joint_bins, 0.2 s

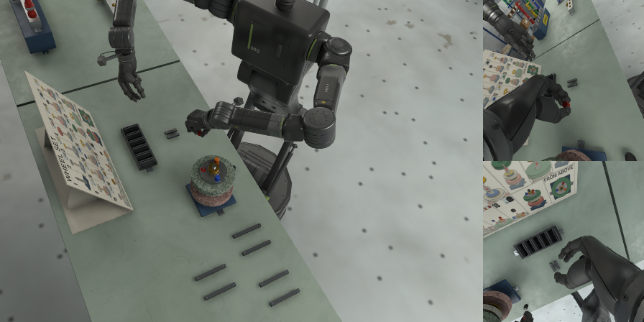R joints 114 77 -122 111 101 -71 124, 392 -318 1045, 8 76 -65, 0 -65 -76, 30, tips 15 24 125, 24 69 125, 6 70 125, -10 40 66, -21 39 59. L joints 91 20 -106 100 106 -41 -29, 367 -69 1000, 0 0 -100, 15 99 0, 7, tips 15 -35 125, 24 -56 126, 6 -58 125, -10 -42 56, -22 -42 51. Torso joints 392. Base. Camera 1213 455 2294, -53 -21 -82, -52 85 11

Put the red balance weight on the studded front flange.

128 128 128 128 128 128 128 80 128 128 128 128 128 128 128 128 128 128 128 128 128 128 128 123 134 148 101 155 91 75 0 128 128 128 128 128 128 128 128 128 128 128 128 128 128 128 128 128 128 128
